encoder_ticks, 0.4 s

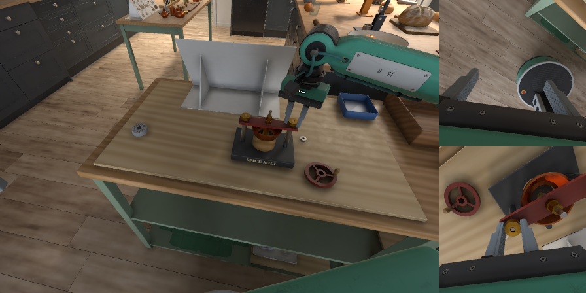R joints 97 61 -88 109 -84 96 -88, 540 -325 153, 0 0 -100, 69 73 0, 25. L joints 98 81 -80 121 100 -104 42, 436 419 191, 0 0 -100, 0 -100 0, 110. Torso joints 533. Base. Camera 132 -16 525, 68 -15 -72, -21 -98 0
3152,2740,1044,3292,1092,3142,1051,25,3161,2968,1134,3426,3187,864,2522,110,533,0,0,2048

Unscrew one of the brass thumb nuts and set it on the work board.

3138,2742,1060,3295,1082,3145,467,0,3159,2968,1132,3426,3186,866,2521,110,534,0,0,2048
